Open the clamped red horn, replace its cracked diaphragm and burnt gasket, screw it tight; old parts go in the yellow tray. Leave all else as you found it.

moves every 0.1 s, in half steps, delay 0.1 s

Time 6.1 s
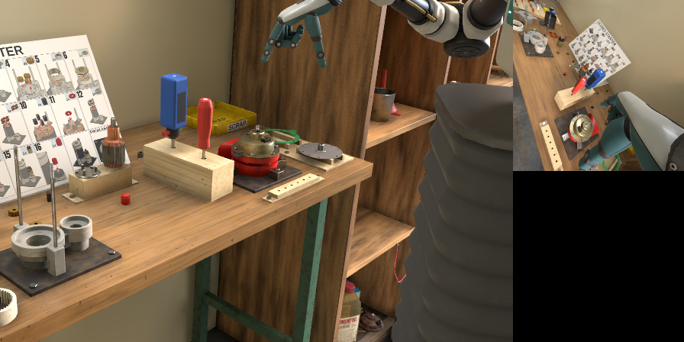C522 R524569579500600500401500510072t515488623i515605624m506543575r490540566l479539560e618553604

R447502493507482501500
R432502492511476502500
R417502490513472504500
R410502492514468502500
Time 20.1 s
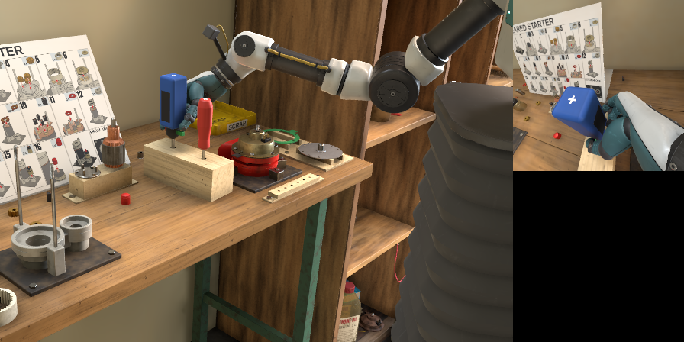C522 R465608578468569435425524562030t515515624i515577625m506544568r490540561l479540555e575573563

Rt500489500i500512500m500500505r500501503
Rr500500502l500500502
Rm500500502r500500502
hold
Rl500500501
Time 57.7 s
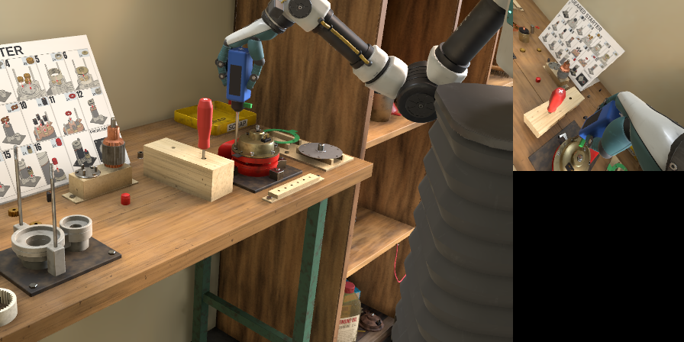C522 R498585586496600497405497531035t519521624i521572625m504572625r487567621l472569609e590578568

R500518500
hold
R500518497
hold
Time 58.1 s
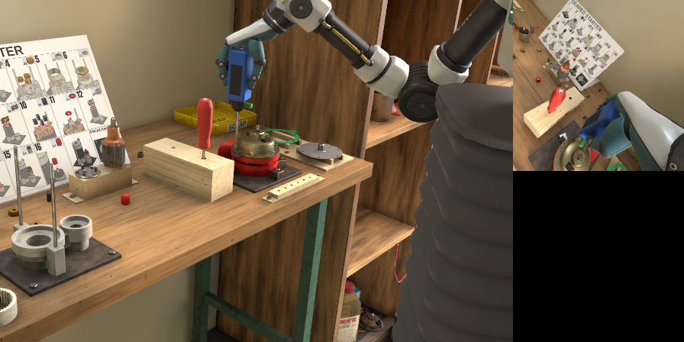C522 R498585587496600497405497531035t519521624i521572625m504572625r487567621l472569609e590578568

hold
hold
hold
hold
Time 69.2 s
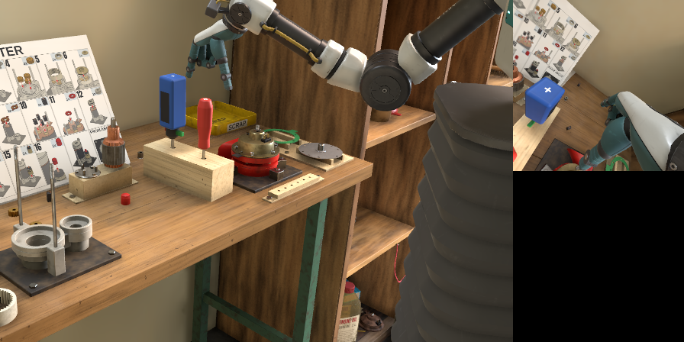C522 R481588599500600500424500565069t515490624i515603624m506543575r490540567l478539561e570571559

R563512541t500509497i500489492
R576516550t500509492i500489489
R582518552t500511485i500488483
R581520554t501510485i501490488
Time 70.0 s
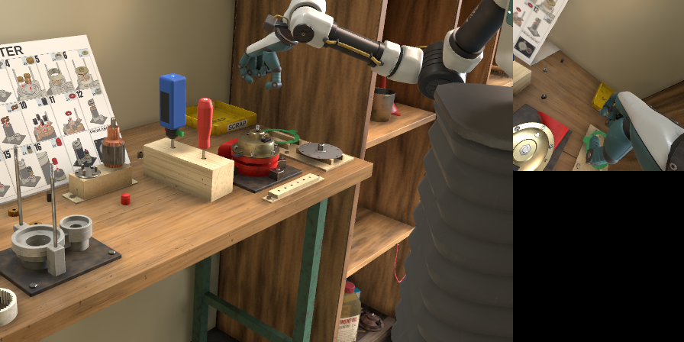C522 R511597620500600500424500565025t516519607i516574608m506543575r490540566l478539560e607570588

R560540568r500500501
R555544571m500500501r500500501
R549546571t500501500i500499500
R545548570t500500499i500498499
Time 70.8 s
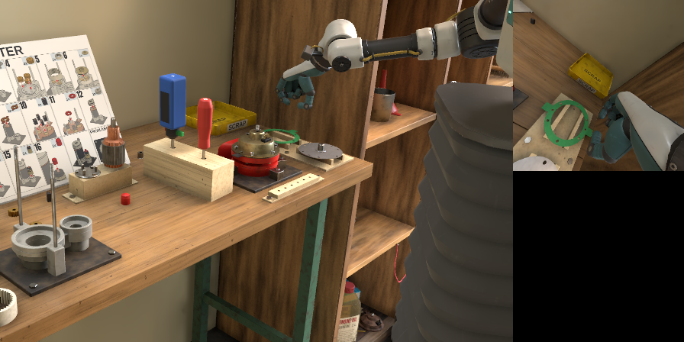C522 R534618651500600500424500565013t517526605i518566606m506543573r490540565l479539559e625553603

R506548508
R501528499
hold
R500498497
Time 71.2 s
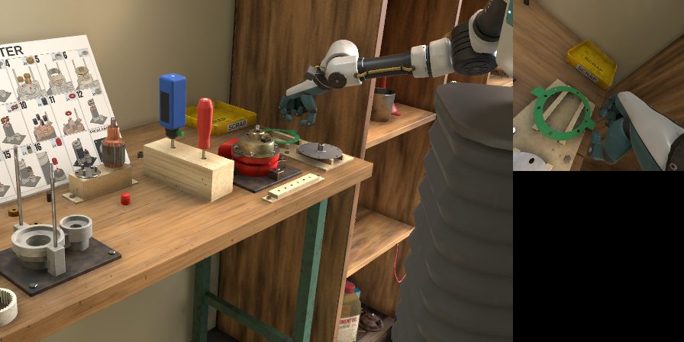C522 R536630655500600500424500565017t517525606i517569608m506544574r490540566l479539560e622560598

hold
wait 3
R499496499
hold
hold
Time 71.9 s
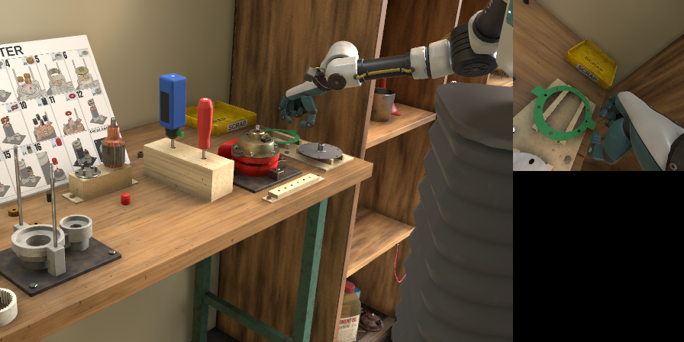C522 R536630655500600500424500566017t517525606i517569608m506544574r490540566l479539560e622561598

hold
R497508497
R496518499501498499500
R496520499
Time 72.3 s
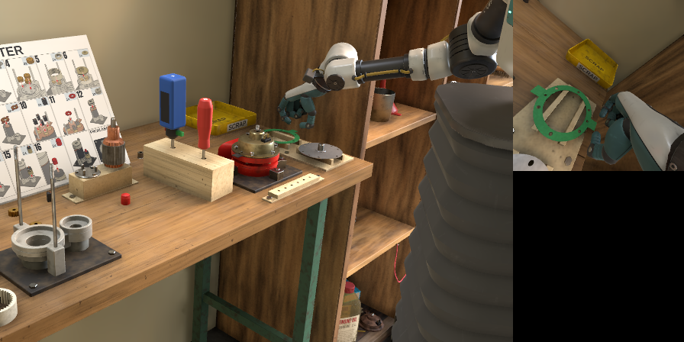C522 R536632655500600500424500565017t517525606i517569608m506544574r490540566l479539560e621561597

R497516497
R500508497
hold
hold
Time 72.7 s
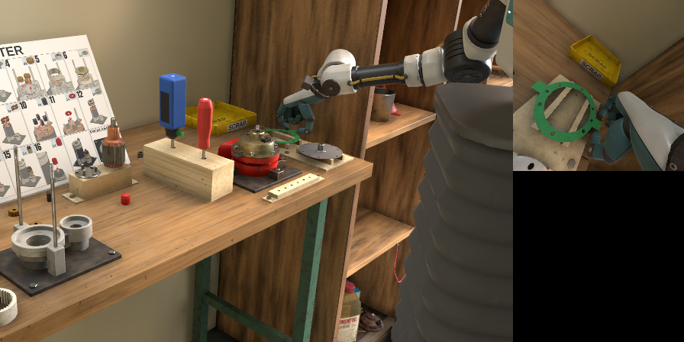C522 R535635655501600500424500565017t517525606i517569608m506544574r490540566l479539560e618564595

hold
Rt501505500i501495500
hold
Ri501495500
Rt500502500i500495500
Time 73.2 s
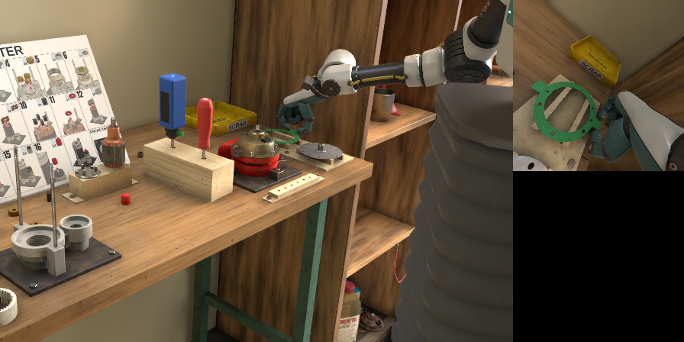C522 R535635655501600500424500565011t518529606i518565608m506543574r490540566l479539560e618564595

Ri500495500
Rt499497500i500495500
Rt500496500i501495500
Ri501495500
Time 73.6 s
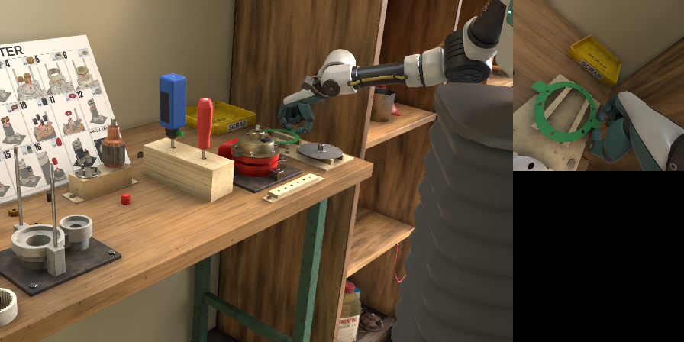C522 R535635655501600500424500565008t517529606i518560608m506543574r490540566l479539560e618564595

Rt500498500i501495500
Ri501495500
Ri501495499
Rt500502499i500498498r500500499l500500499
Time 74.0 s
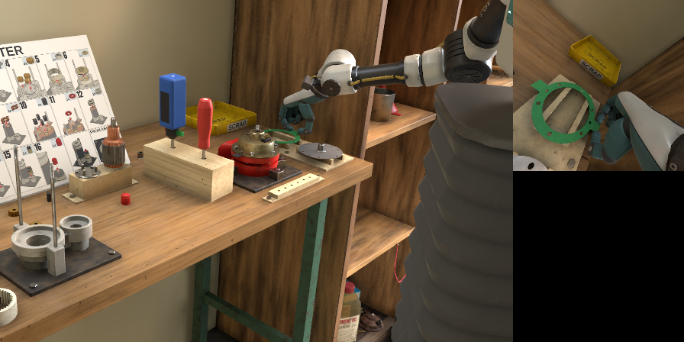C522 R535635655501600500424500565008t517525606i519555609m506543574r490540566l479539560e618564595

Rt500504499m500500497r500500497l500500497
hold
Ri500497499m500500497r500500497
Rm500500497r500501498l501501498
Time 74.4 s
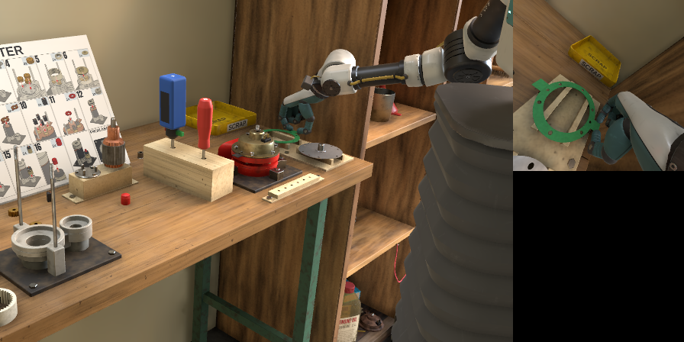C522 R535635655501600500424500565007t517528607i519556608m506543572r490540564l478539557e618564595

Rr500501498
hold
hold
R500482497
R500470497
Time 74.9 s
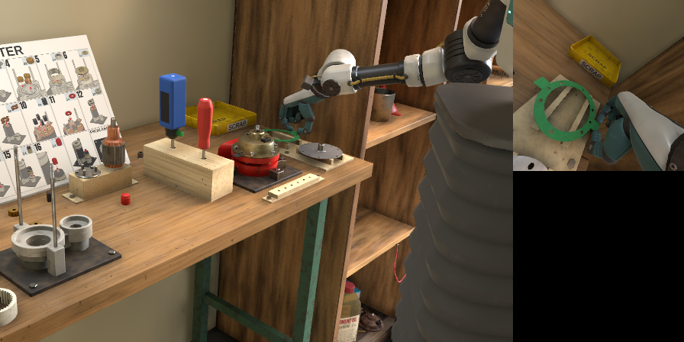C522 R535635655500600500424500565007t518528607i518556609m506544569r490541561l479540556e618564595

R501466499
R501470499
R500480497
hold
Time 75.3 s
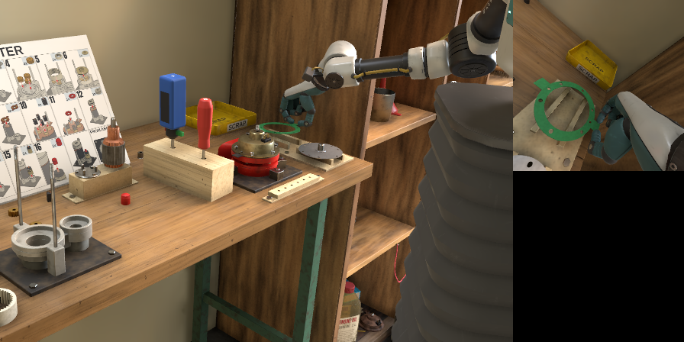C522 R535629655500600500424500565007t518528607i518556609m506544569r490541561l479540556e621561598

hold
hold
R516496485500498500500
R534496471503496500500
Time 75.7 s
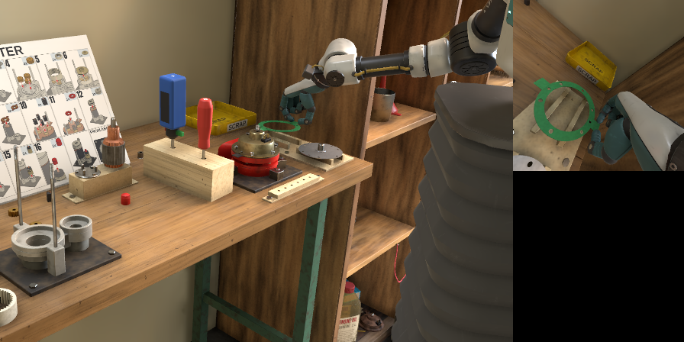C522 R535628655500600500424500565007t518528607i518556609m506544569r490541561l479540556e621560598

R552494458507494501500
R565492446507492504500
R566496441506492503500
R561500444504494501500
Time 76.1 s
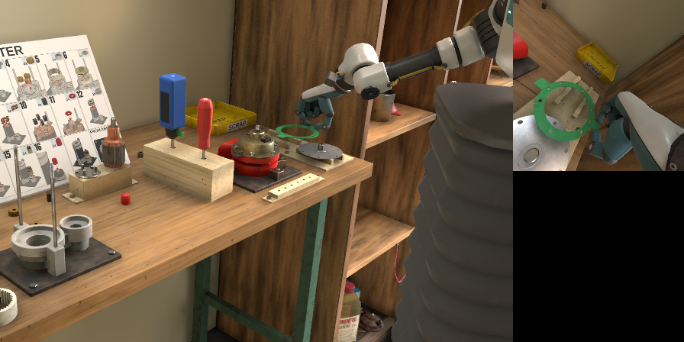C522 R548628645499600505421496561007t518528607i518556609m506544569r490541561l479540556e636550603

R544508457501496501500
R528516472
R513512485
hold
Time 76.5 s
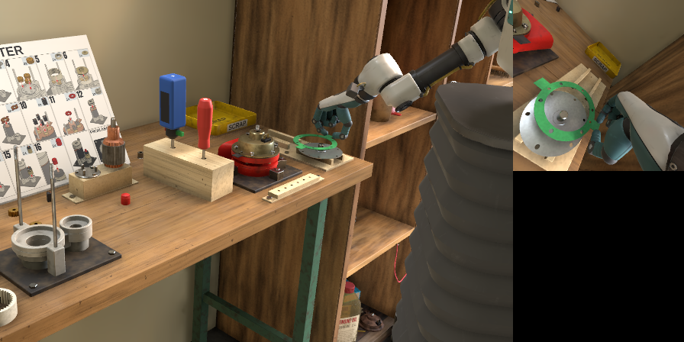C522 R556631638498600507419494559007t518528607i518556609m506544569r490541561l479540556e644541605

hold
R508504491
R516512485
R515514486
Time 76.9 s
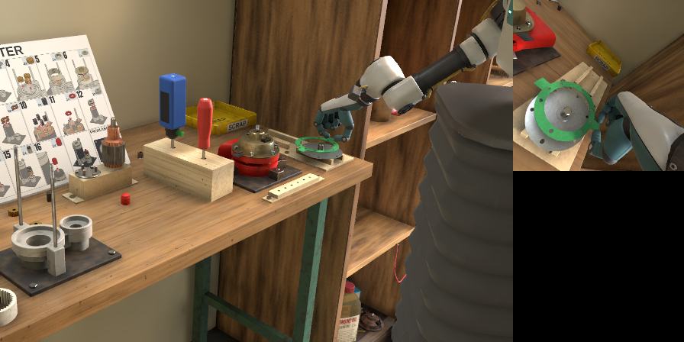C522 R557632636498600507419495559007t518528607i518556609m506544569r490541561l479540556e645542604

R509512490
R504506493
hold
R499498499
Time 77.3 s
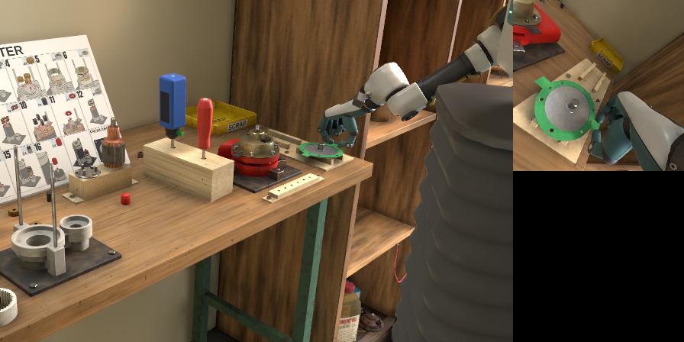C522 R559634635498600507419495559007t518528607i518556609m506544569r490541561l479540556e647545601

hold
Rt499501499i501497498
Rt499500500i500499500
Rt500499500i500501500
Rt500497500i500503500
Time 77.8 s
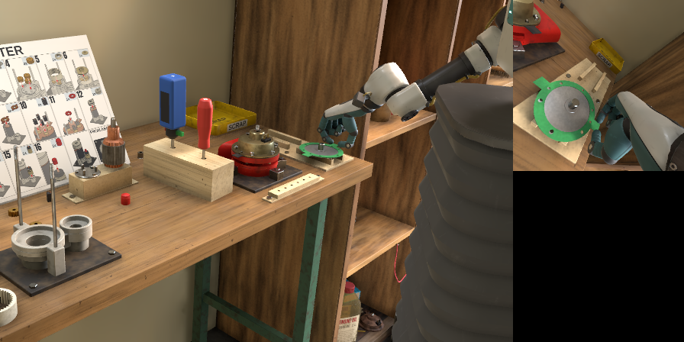C522 R559635635498600506419495559007t517528607i519556609m506544569r490541561l479540556e647545601

hold
Ri499504500
Rt500501500i499508499m500500503r500500502l500500502
Rt500504500i499507499m500500504l500499502
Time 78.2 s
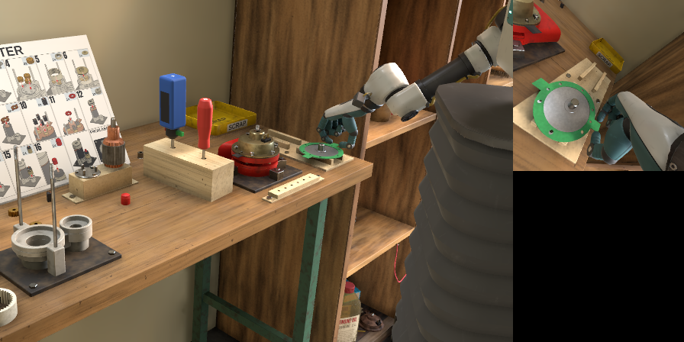C522 R559635635498600506419495559012t517525607i518560609m506544569r490541561l479540556e647546601

Rt500501500i499507499m500499503l500499503
Rm500500502r500500502
Rm500500502r500500502
Rl500500501
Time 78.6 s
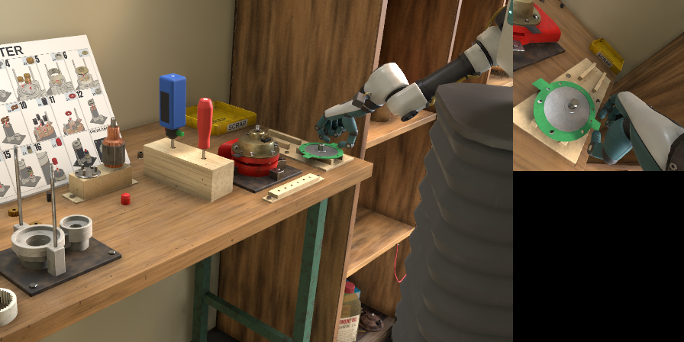C522 R559635635498600507419495559014t517526607i517568608m506543573r490541565l479539559e647546601

Rr500499501
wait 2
R500498497497502497500
R501498496493504496500
R501496496491504498500
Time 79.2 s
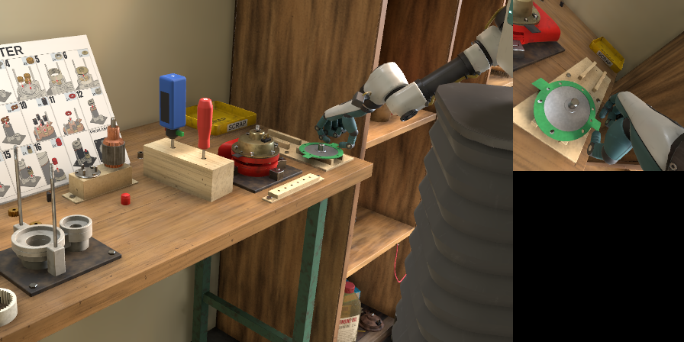C522 R560635634499600505420497560014t517526607i517568608m506543574r490540566l478539559e647545601

R503496497493504499500
hold
R500496497499502499500
hold
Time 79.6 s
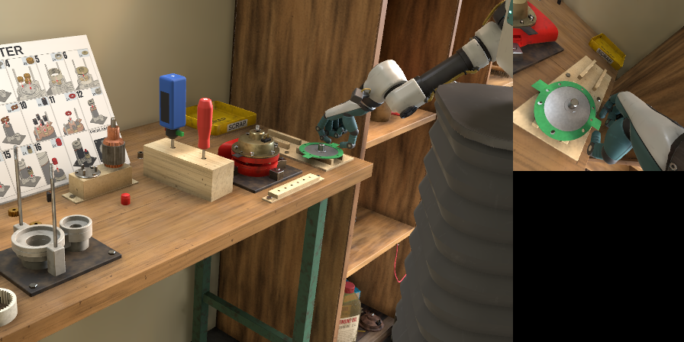C522 R560635634500600500421500562014t517526607i517568608m506543574r490540566l478539559e646543603

hold
Rt500505500i501495500
hold
hold
Rt500502500i500495500
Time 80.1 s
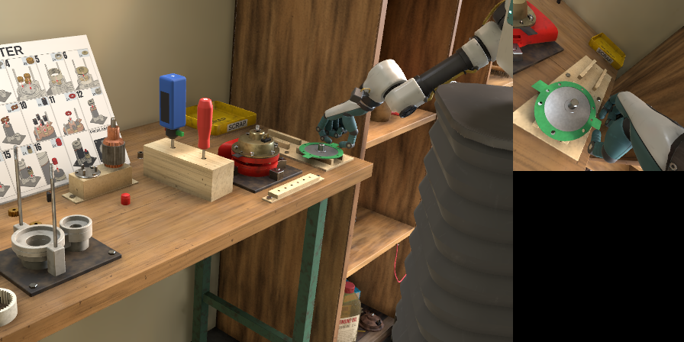C522 R560635634500600500422500562010t517529607i518565608m506543574r490540566l478539559e646543603

Ri500495500
Rt500501500i500495500
Rt500501500i500499500
Rt500501499i500498499m500500499l500500499
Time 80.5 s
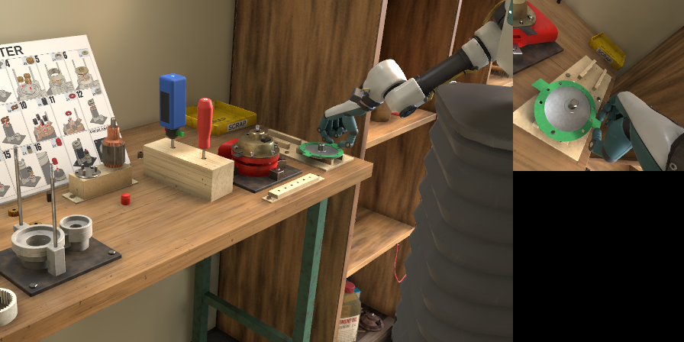C522 R560635634500600500422500562006t517531607i518560608m506543574r490540566l478539559e646543603

Rm500500497r500501498l501500498
Rt501502499i501497499r500500497l501500497
Rm500500497
Rt500502499m500500497r500501498l500501498
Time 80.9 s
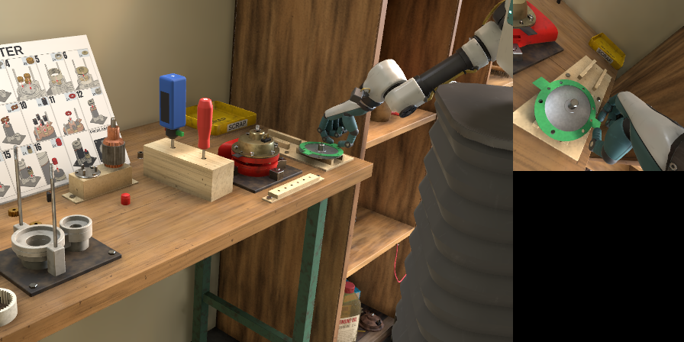C522 R560635634500600500422500562005t518531606i518560608m506543572r490540564l479539558e646543603

Rr500501498
hold
R494490500
R490484505500502500500
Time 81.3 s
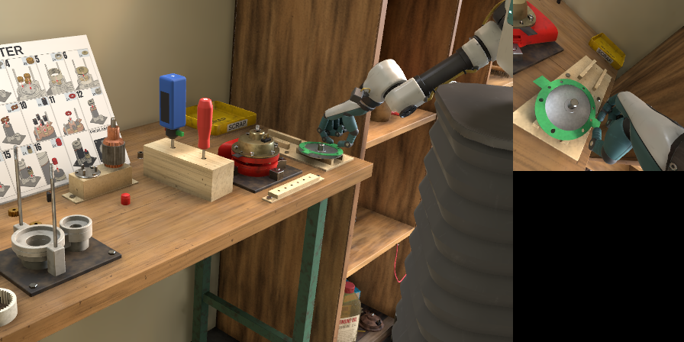C522 R560635634500600500422500562005t518532607i519560608m506543569r490541562l479540556e646543603

R486484509500504500500
R486486509500504500500
R490490505
hold
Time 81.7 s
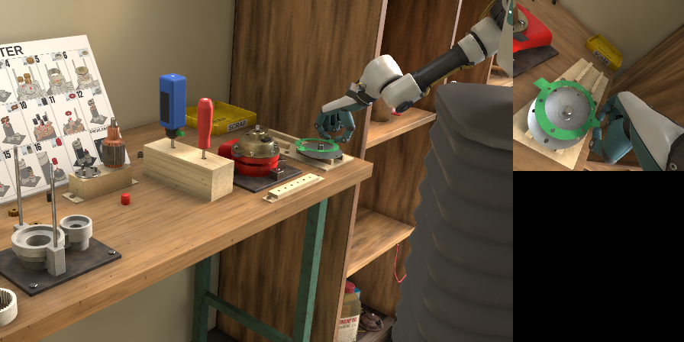C522 R558632636500600500423500564004t518532606i519560608m506543569r490541561l479540556e644542605

hold
R507500493504498501500
R514506488508496500500
R514510488507496498500
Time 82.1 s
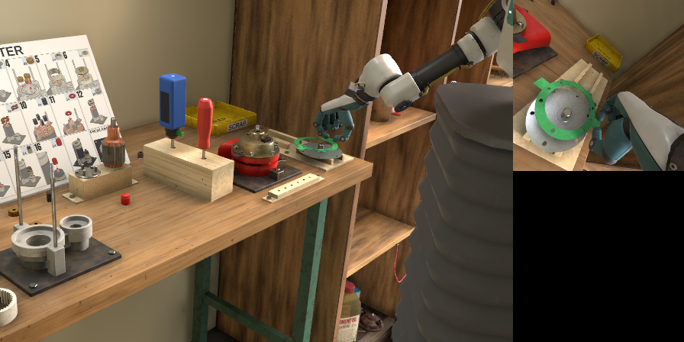C522 R558632636500600501423499563004t518532606i519560608m506543569r490541561l479540556e644542604

R508508491
R501504496503498500500
hold
R499498499500500500500
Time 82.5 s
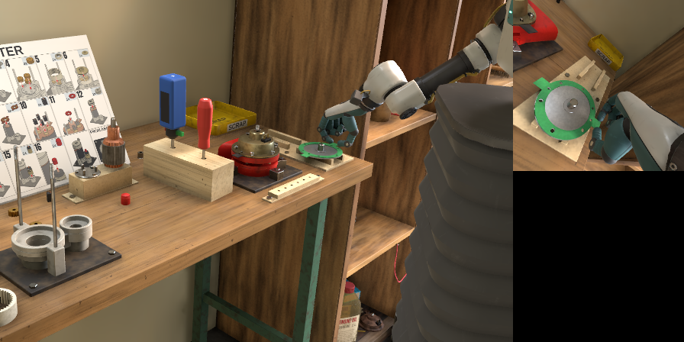C522 R560634634500600505421497562004t518532606i519560608m506543569r490541561l479540556e647545602

hold
Rt500501500
Rt500501500i500499500
Rt500499500i500501500
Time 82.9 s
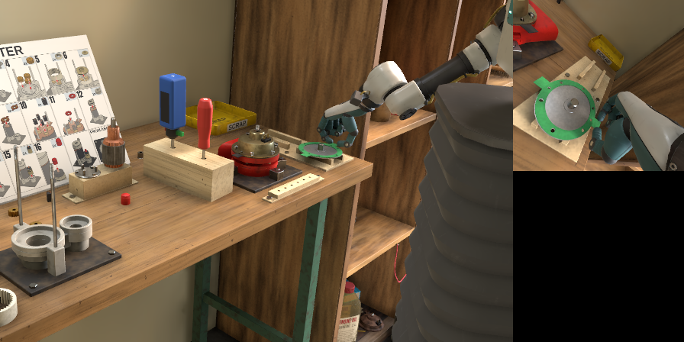C522 R560634634500600505421497562004t518532606i519560608m506543569r490541561l479540556e647545602

Rt500497500i500503500
hold
hold
Rt500499500i499503500m500500502r500500501l500500501
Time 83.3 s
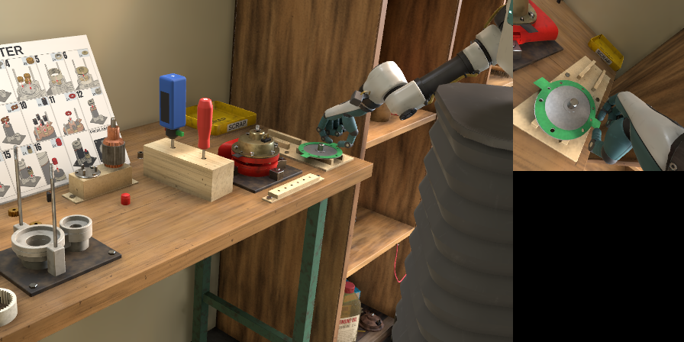C522 R560635634500600505421497562008t518530607i519562608m506543569r490541561l479540556e647545602

Rm500500503r500500502l500500502
Rt499497500i499505499m500500504
Rt499497500r500500502l500500502
Rm500500502r500500502
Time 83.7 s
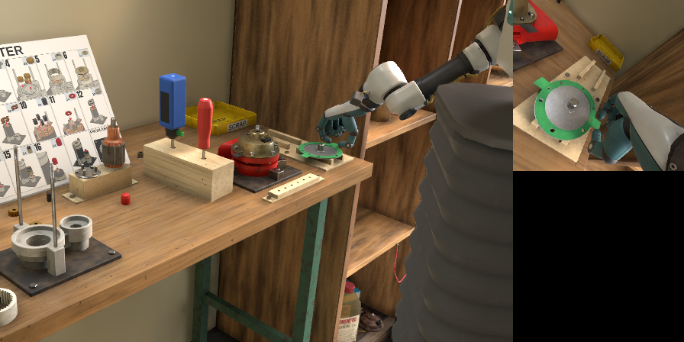C522 R560635635500600505421497562012t517528607i518566608m506543572r490541563l478540557e647545602

hold
Rr500500502l500499501
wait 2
R499488499504502496500
R496478496508504491500
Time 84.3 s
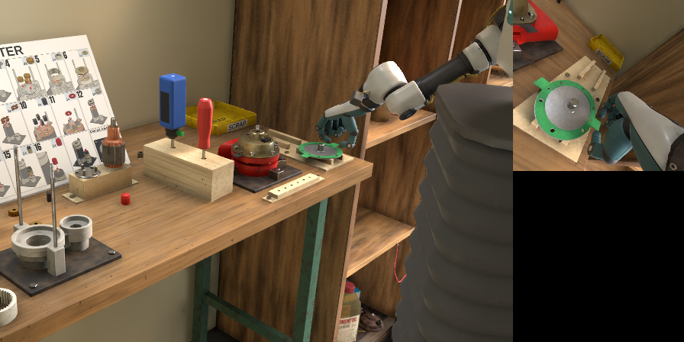C522 R560634635501600505421497562014t517526607i517568608m506543574r490541566l478539559e647545602

R485464487509502487500
R473454479511498485500
R456442471512490489500
R444434463510484492500
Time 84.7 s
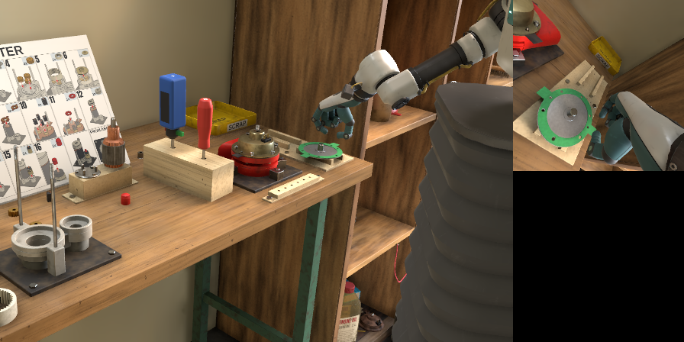C522 R556626632510599513421500562014t517526607i517568608m506543574r490541566l478539559e644542604

R441430458505480494500
R444434458503478497500
R450444463499478501500
R459458465493480502500
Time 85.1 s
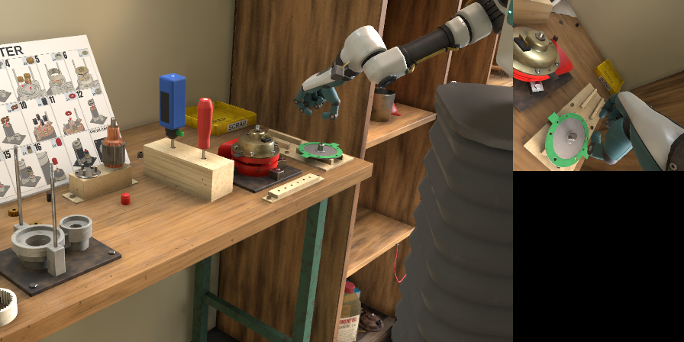C522 R544612624510598518413500549014t517526607i517568608m506543574r490541566l478539559e638538608

R473476476494488500500
R490490491497496500500
hold
hold
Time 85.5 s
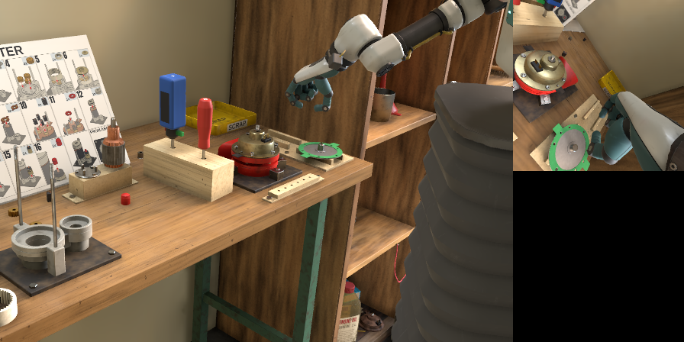C522 R540608620508598516409501542014t517526607i517568608m506543574r490541566l478539559e632529613

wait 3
Rt500498503i499502505m500500503
Rt501490512i500512514m499502518
Rt502477517i501527517m498521540
Rt499468514i505532511m499545547
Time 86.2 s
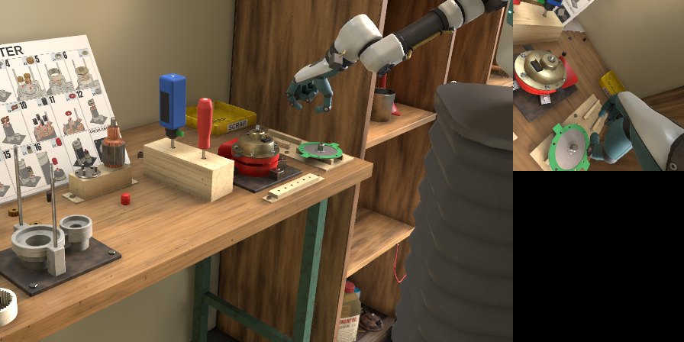C522 R540608620508598516409501542024t518521614i517576618m506543585r490541566l478539559e632528613

Rt499473506i507524503m501555534
Rt498484500m502545512
Rt498493498i503503499m501525500
hold
